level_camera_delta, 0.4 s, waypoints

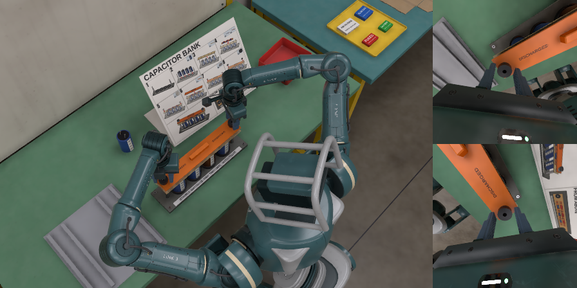R 36 1250 857, 1 100 -1, -43 1 90, 40. L -186 1252 640, -1 100 -2, 100 1 2, 39. Base. Camera 1394, -1 85 52, 100 1 0

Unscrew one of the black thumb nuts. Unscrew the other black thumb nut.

R500504500500500500460 L500503500500500500461 B500500500
